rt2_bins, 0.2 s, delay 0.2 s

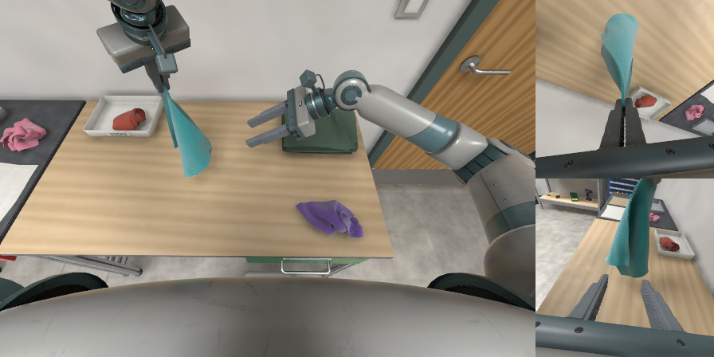R 525 42 1059, 0 85 -52, 100 0 0, 59. L 555 242 1185, 36 30 -88, -64 77 1, 4. Base. Head 0 60. Camera 123 0 1509, 50 0 -87, 0 -100 0

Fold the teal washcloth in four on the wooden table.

0 127 133 124 134 128 130 137 130 125 129 128 128 99 243 128 128 128 128 128
